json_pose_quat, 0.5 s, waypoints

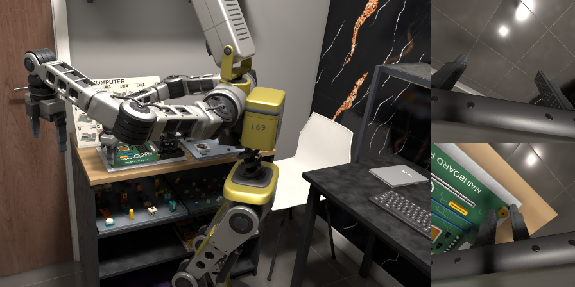R 507 -11 45, 0 0 -100, -13 99 0, 23. L 432 444 332, 0 0 -100, -92 38 0, 110. Base. Camera -227 1270 798, 22 -88 -41, -96 -27 7
{"right": {"position": [0.507, -0.011, 0.045], "rotation": [0.002, -0.063, 0.998, 0.001], "gripper": 0.023}, "left": {"position": [0.432, 0.444, 0.332], "rotation": [0.000, 0.556, -0.831, 0.000], "gripper": 0.110}, "base": [0.000, 0.000, 0.000]}

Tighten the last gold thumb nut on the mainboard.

{"right": {"position": [0.507, -0.011, 0.046], "rotation": [0.000, -0.571, 0.821, 0.000]}, "left": {"rotation": [0.000, 0.553, -0.833, 0.001]}}
